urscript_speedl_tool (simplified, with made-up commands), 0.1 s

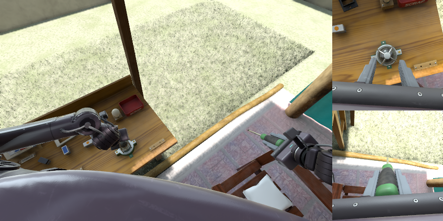R 378 530 212, -6 77 64, 68 -44 59, 29. L -214 652 266, -11 93 35, 96 0 30, 44. Base. Head 11 57. Camera 842, 0 84 54, 100 0 0

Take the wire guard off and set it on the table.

right: speedl(in_tool([0.000, 0.000, 0.000, 0.00, 0.00, 0.00]), a=5)
right: rq_move(255)
left: speedl(in_tool([-0.002, -0.003, 0.047, 0.00, 0.00, 0.00]), a=5)
left: rq_move(174)
set_base([0.000, 0.000, 0.00])
set_head([0.00, 0.00])
